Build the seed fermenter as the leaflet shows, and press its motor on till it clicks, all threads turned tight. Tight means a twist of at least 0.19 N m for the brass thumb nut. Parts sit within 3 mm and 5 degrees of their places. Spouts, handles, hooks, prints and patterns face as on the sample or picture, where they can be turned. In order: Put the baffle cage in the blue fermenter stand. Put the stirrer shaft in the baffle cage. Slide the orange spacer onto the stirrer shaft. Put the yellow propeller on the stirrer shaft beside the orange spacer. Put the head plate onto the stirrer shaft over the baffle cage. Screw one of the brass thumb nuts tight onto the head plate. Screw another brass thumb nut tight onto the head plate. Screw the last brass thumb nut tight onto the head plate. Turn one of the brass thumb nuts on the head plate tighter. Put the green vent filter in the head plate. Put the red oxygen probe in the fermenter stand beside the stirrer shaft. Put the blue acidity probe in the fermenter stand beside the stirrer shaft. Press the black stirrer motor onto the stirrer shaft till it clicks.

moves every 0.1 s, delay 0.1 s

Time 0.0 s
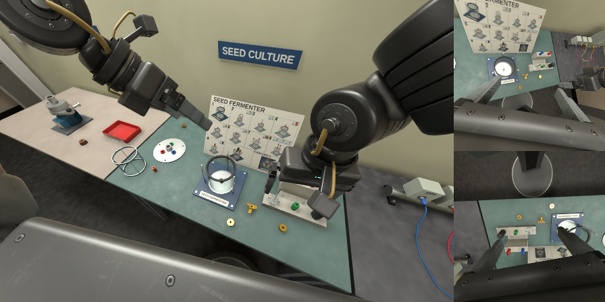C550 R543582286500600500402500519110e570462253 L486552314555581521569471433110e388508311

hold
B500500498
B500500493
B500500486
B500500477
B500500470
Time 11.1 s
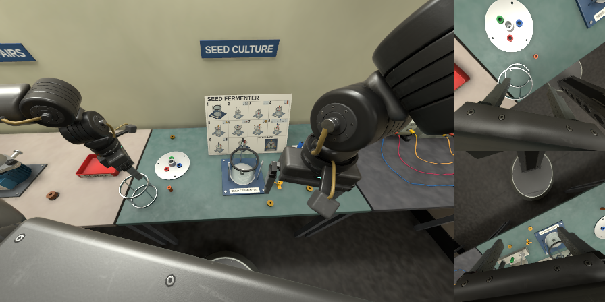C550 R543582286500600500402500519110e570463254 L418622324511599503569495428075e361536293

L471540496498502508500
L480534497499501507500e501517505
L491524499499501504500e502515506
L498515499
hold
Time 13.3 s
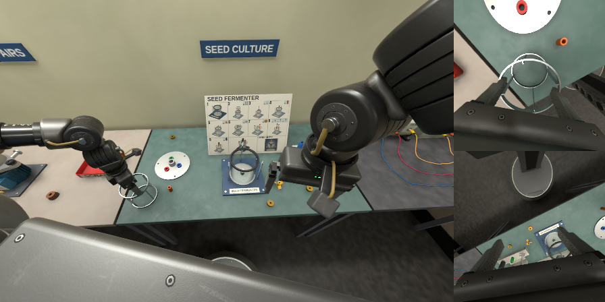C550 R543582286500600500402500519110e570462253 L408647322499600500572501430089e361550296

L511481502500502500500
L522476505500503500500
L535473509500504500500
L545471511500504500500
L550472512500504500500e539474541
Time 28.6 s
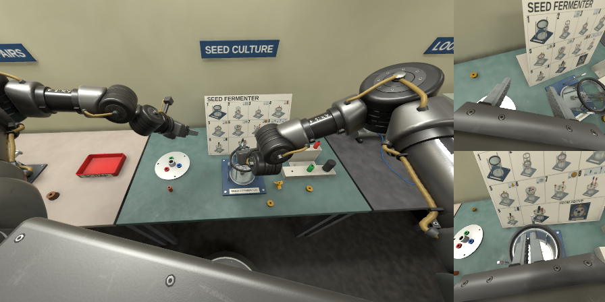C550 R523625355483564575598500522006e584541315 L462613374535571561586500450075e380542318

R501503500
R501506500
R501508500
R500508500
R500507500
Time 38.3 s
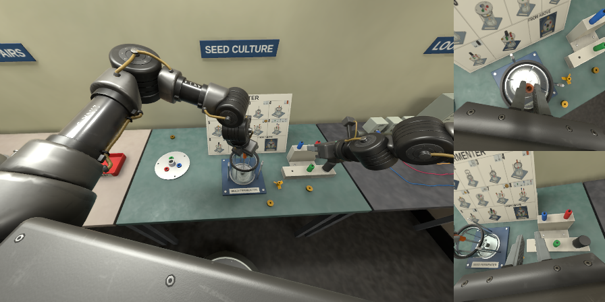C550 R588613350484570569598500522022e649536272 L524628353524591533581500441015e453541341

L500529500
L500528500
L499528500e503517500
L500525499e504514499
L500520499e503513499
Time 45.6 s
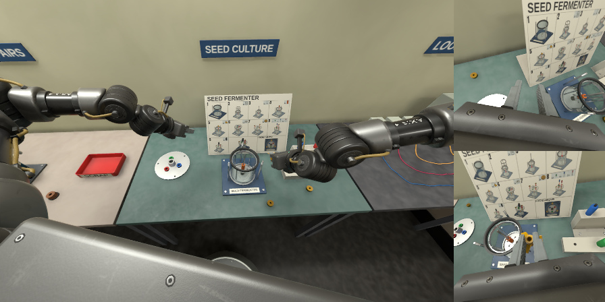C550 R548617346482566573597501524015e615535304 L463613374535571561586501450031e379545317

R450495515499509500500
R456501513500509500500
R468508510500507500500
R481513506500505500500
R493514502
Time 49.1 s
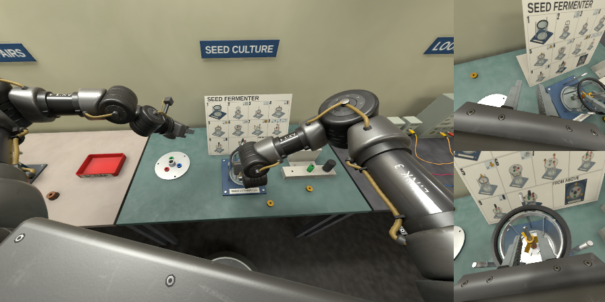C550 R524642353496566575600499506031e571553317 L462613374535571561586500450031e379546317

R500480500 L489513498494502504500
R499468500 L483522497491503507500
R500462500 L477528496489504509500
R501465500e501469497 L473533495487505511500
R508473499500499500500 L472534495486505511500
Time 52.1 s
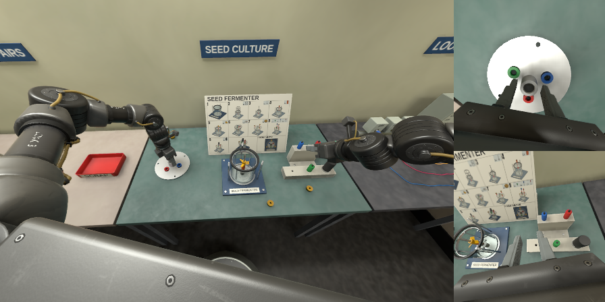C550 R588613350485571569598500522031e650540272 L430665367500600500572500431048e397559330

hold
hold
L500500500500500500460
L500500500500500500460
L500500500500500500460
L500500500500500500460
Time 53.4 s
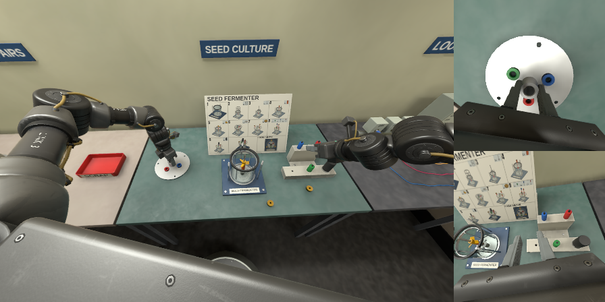C550 R588613350485571569598500522031e650540271 L430667367500600500572500431032e398560330

L504467499501485500500
L507459498501482500500
L508461498500482500500e496479499
L512466499500481499500e499480500
L513471498500481500500
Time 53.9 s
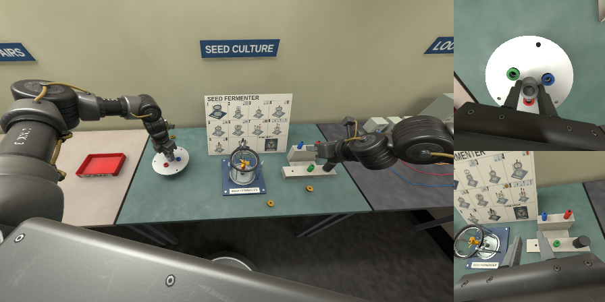C550 R588612350485571569598500522031e650540271 L432653367500600500587500451032e395553329

L515472497501481500500
L517473497501481500500
L518475496500481500500
L520476496500481500500
L520478496500481500500
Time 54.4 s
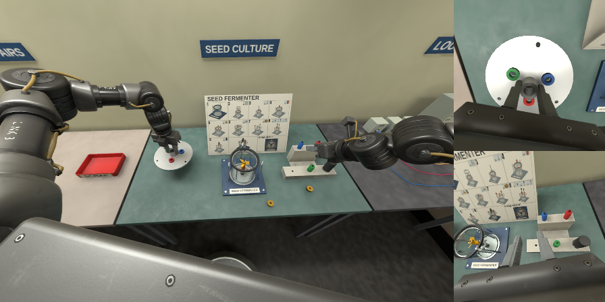C550 R588612350485571569598500522031e650539271 L440641366500600500599500488032e398547330

L522479496500482500500e512486505
L522480495500482500500e516485506
L523481495501481500500e516481505
L524482494501481500500e517482505
L525482494500481500500e517486505
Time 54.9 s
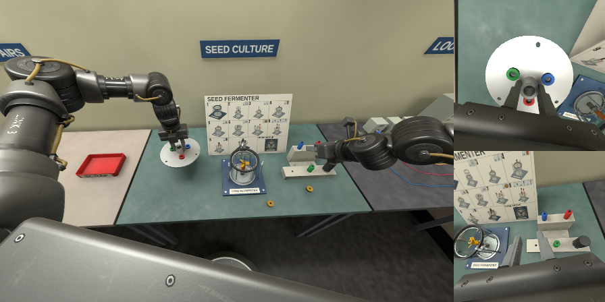C550 R588613349485571569598500522031e650540271 L450634364500600500598500520032e404542332

L525483494500482500500e519492506
L525485495500482500500e519489505
L527485495500481499500e520485504
L526486494500481500500e521488504
L527486494501481500500e521491504
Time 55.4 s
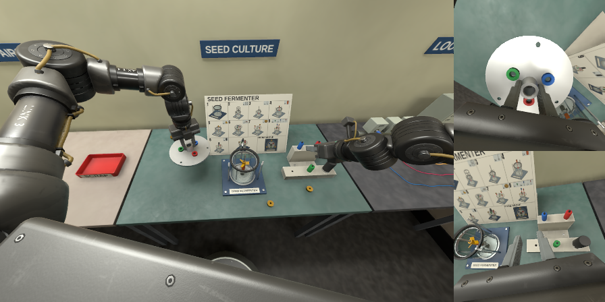C550 R588613349485571569598500522031e650540271 L463628362500600500585500552032e413536335

L527487494501482500500e520493504
L528488494500482499500e524488503
L528488494500482500500e526488503
L528488495500481500500e526493503
L529488494500481500500e525497503
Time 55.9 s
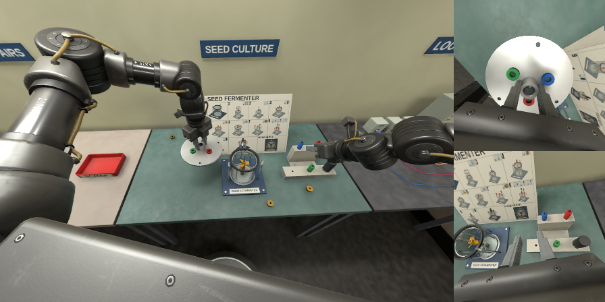C550 R588613349485571569598500522031e650540271 L479624359499600500560500580032e428532338

L528490493500482500500e524494501
L528489494501482499500e526487499
L528489494501481499500e526489499
L528488494501481500500e526493499
L529490493500481500500e526500500
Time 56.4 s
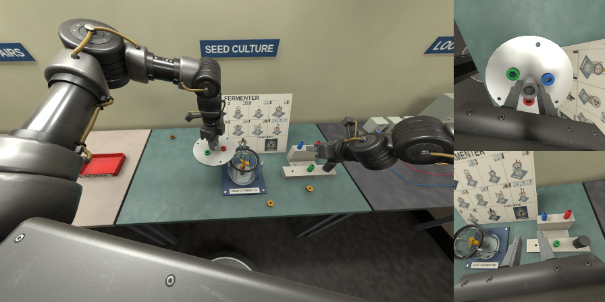C550 R588613349485571569598500522031e650540271 L492621357500600500531500595032e438529338

L529490494500481500500e526499499
L529490494500481499500e528493497
L528491494500482499500e528490495
L528490494501482500500e528494495
L529491493501481500500e529498495
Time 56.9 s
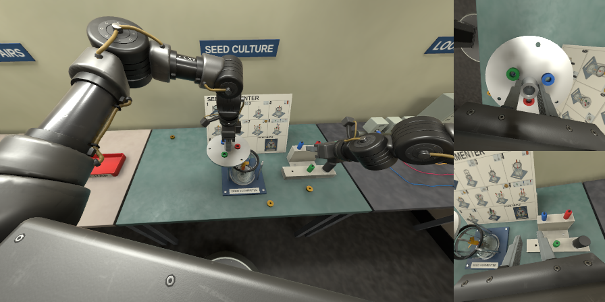C550 R588613349485571569598500522031e650540271 L507619355500600500497500600032e452528338

L529493493500481499500e527499495
L527496494500481499500e527495493
L523499495500482500500e525499494
L519502496501484500500e521505496
L511505497501490500500e511509499
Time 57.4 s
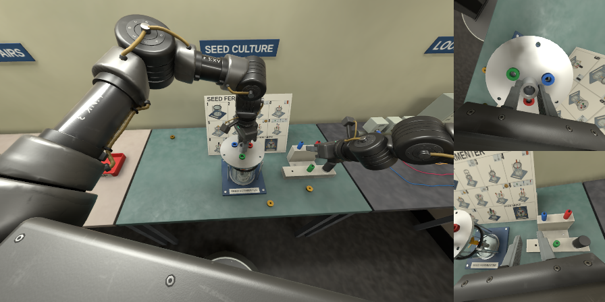C550 R588613349485571569598500522031e650540271 L521619353500600500463500593032e466528335

L503506498e505506500
L498503499e501501500
L498498499500500499500e500498500
Le500498499
L500493498
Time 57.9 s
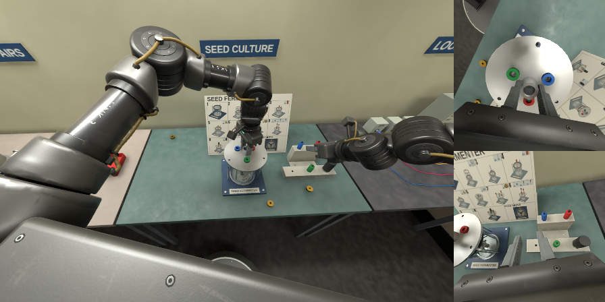C550 R588613349485571569598500522031e650540271 L524623352500600500454500589032e469532335

L500494498500500500500
L499496498
L498499498
L498501498
L499502498
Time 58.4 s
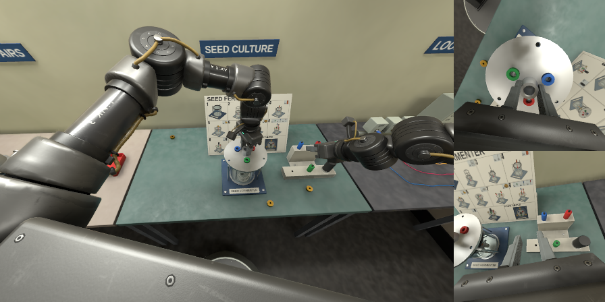C550 R588613349485571569598500522031e650540271 L524624352500600500454500589032e468532336

L500502498
L500502499
L500502499
L500502499
L500502498500500500500
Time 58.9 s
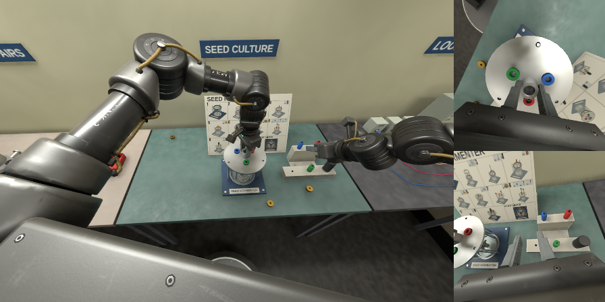C550 R588613349485571569598500522031e650540271 L524627352500600500454500589032e469535336

L500502499
L500502499
L500501499
L499498498
hold
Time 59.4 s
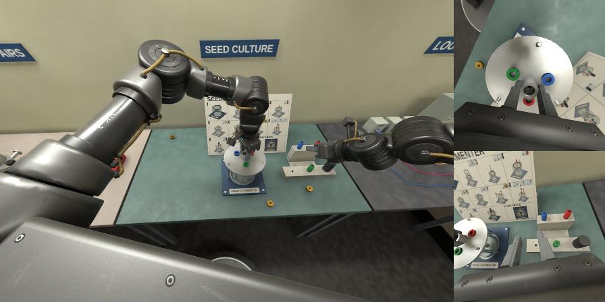C550 R588613349485571569598500522031e650540271 L524631352500600500454500589032e469538336

hold
hold
L500499499500500501517
hold
hold
hold
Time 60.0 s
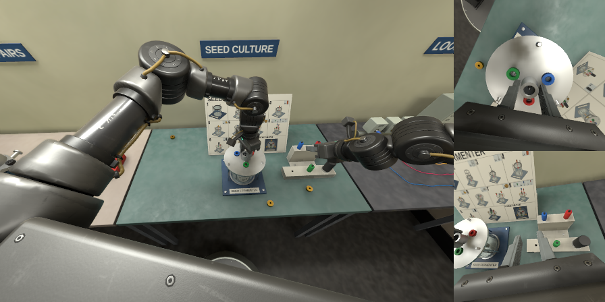C550 R588613350485571569598500522031e650540272 L524631352500600500454500589046e469538337

R501503500499498500526 L500498500
R502507498497497498500 L499491500
R504514494494495496500 L498484500501502500500e499486498
R506522491491491494500 L495480500502507502500e499480496
R509529489489489493500 L491481502504512504500e500479495
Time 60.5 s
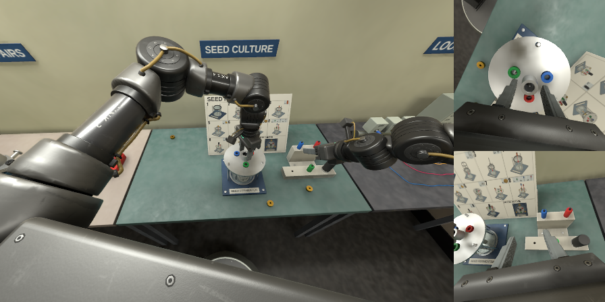C550 R589616349484574565597498526057e650540272 L523628352499600500455499589049e469535336

R510531489488488493500 L488487504505516505500e499483496
R510532489487488492500 L484492507505517505500e497485497
R510533489487487492500 L481494507505518505500
R510532489487487492500 L480495507506519505500
R510532488487488492500 L481495507506519506500
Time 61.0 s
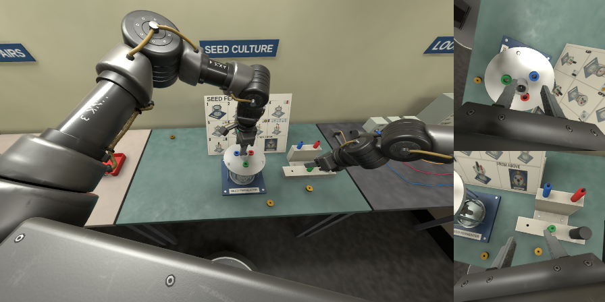C550 R594632343483588544588493547057e647542276 L517621354493599510481489598049e468526334

R510531488487488492500 L483495507506518506500
R511532488487488492500e487513518 L483496507506518506500
R511531489487487492500e487514518 L483497507506518505500
R510532489487487491500e483515521 L482497507506519506500
R509531491488488491500e482518521 L483496507506519506500e496495499
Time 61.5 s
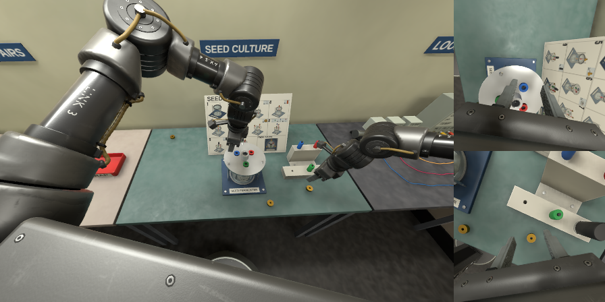C550 R600649337489598519574495567057e641548284 L507619358488596524516478596049e464521334

R508532490488488492500e480522520 L483498506505518506500e490493498
R506525494490491494500 L484495507505518505500e489489498
R504521496494494496500 L484497506506518505500
R501512498 L484497506506518505500
R500505499 L485497505506519505500e483500503
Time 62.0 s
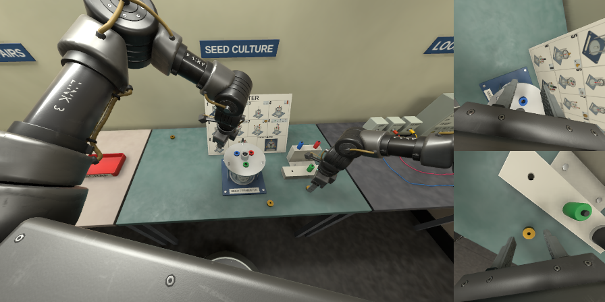C550 R604664333499600500560501580057e632557294 L498617362489592539552472581049e458515333

L485497505506519505500e479505505
L485498506506518506500
L485498507506518506500
L486497506506518505500
L486497505506519505500e470508505
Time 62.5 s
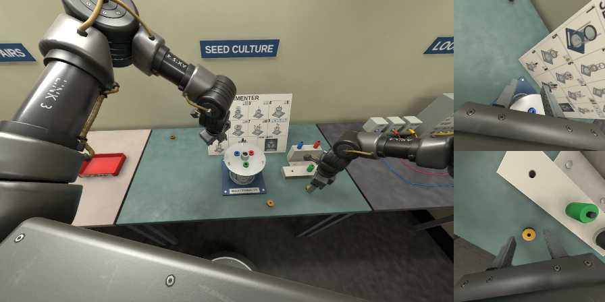C550 R604665333500600500560500580057e632557294 L491616365495587550576471558049e450516334

L485498505506518505500e468510505
L484499506505518506500
L484498506506518506500
L485497506506519505500e463510500
L485497505506519505500e455517500
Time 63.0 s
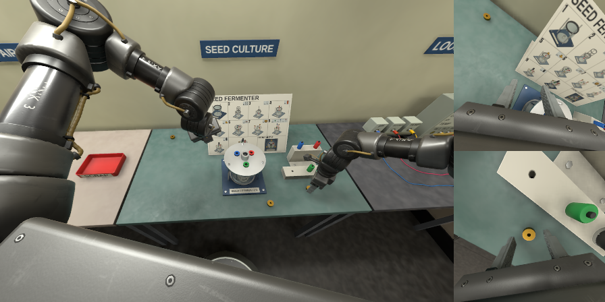C550 R604665333500600500560500580057e632557294 L484615367504581558593475527049e435519335

L484498505506519505500
L483498506506519505500
L484499506506518505500
L484498506506518506500
L483498505506519506500
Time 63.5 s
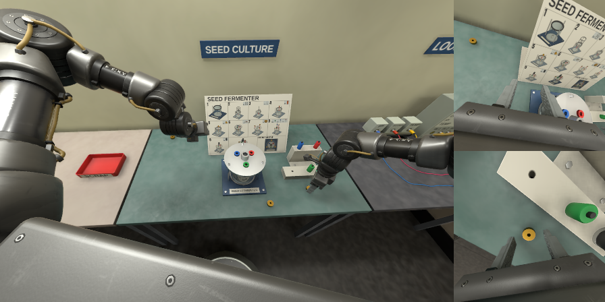C550 R604665333500600500560500580057e632557294 L475614371519575563598484490049e407528332

L482497505506519505500
L482498505505518505500
L482498505505517505500
L485498504505515504500
L488499503504512503500
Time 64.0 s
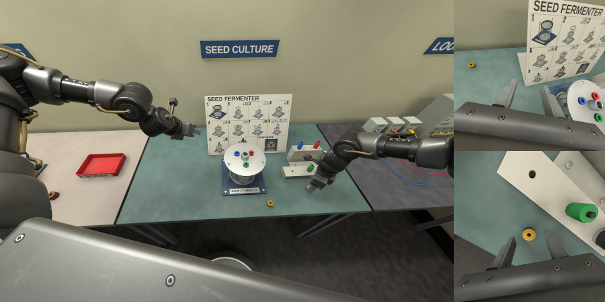C550 R604665333500600500560500580057e632557294 L466613373530572562592495461049e389535323

L492499502503508502500
L496499502501504501500
hold
hold
hold
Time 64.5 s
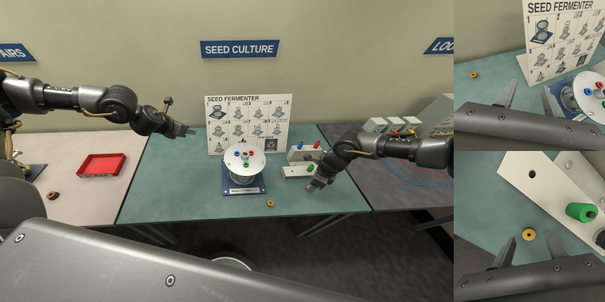C550 R604665333500600500560500580057e632557294 L463613374536571561586500450049e381538318

R500503499500500500486 L500500499
R500507499
R500512499
R500514499
R500513499
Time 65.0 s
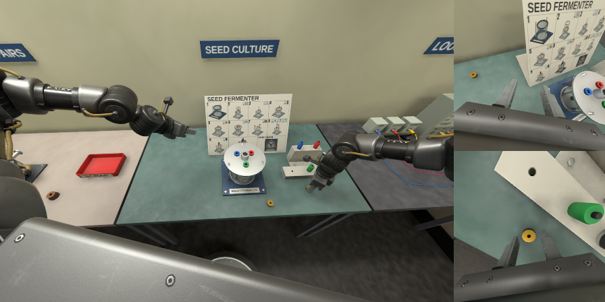C550 R604668333500600500560500580043e631560294 L463613374536571561587500450049e381538318

R500509500e499510500
Re501507498
R500501499
hold
R500501499500500499460
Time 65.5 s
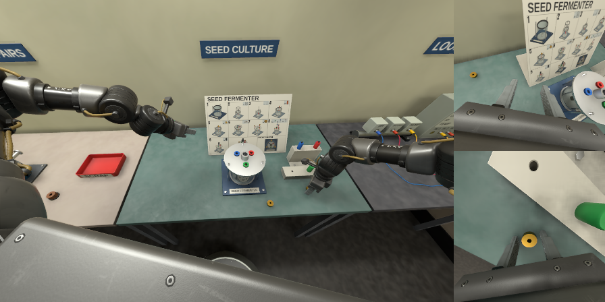C550 R604672333500600500560500580043e631563294 L463613374536571561587500450049e381538318

R500500500500500499460
R500500500500500500460
R500500500500500500470
R500499500
R500494500
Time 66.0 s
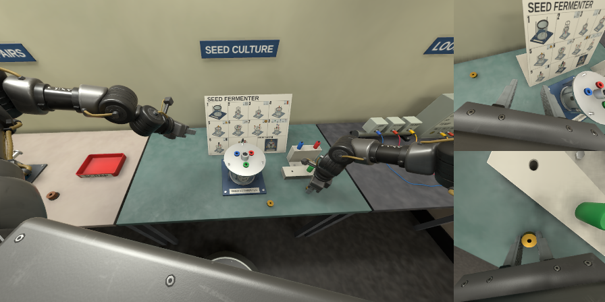C550 R604672333500600500560500580027e631563294 L463613374536571561587500450049e381538318

R498487500500498500500
R491478502500493500500
R483472503500487500500
R474468505500483500500
R468469506499481500500
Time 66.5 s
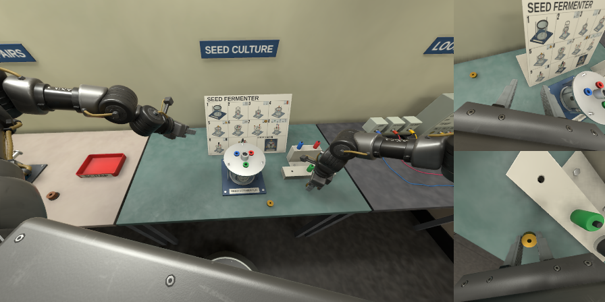C550 R599662334500600500550500587027e630555296 L463613374536571561587500450049e381538318

R464469508499480500500
R463470508499481500500
R463471508500481500500
R462472507500481501500
R462472507500480501500e474477513
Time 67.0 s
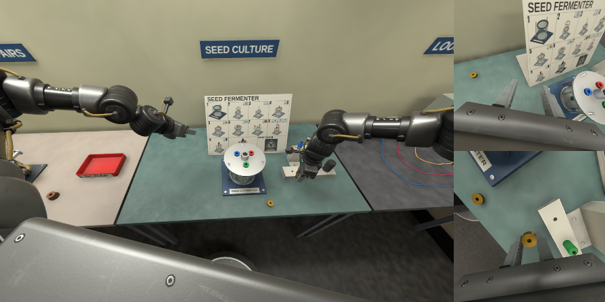C550 R582648337500600500520500598027e621547302 L463613374536571561587500450049e381538318

R462472508500480500500
R462474508500481500500
R462474508500481500500
R463476508500481500500
R464477508500481500500
